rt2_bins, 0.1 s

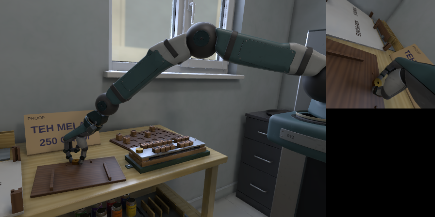R 566 -528 23, 0 0 -100, 68 -73 0, 11, tips 15 28 124, 16 65 125, 7 44 71. Base. Camera 724 212 365, -56 -80 -20, -82 56 5

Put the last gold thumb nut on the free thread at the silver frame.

0 128 128 133 128 128 128 255 128 128 128 128 127 128 128 128 128 128 128 128
